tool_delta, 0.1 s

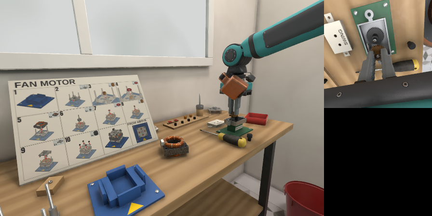R 295 168 603, 0 100 0, 56 0 -83, 13. Camera 262, -1 22 97, 100 5 0

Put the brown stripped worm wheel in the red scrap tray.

R500500468500500500488
